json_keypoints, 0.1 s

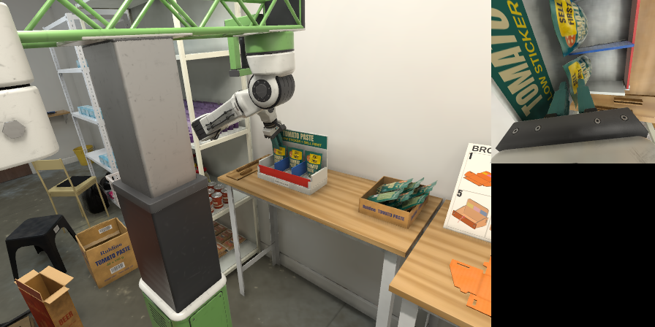R 728 293 160, 36 -2 -93, -93 5 -36, 20. Base. Camera -354 -544 631, 65 66 -38, 68 -73 -9
{"arm": {"points": [685.2, 294.7, 272.1, 746.7, 291.7, 167.1, 709.5, 293.7, 152.9]}, "base": [0.0, 0.0, 0.000]}

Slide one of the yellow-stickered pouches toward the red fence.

{"arm": {"points": [685.2, 295.0, 267.8, 746.7, 292.1, 162.8, 709.5, 294.1, 148.6]}, "base": [0.1, -0.1, 0.000]}
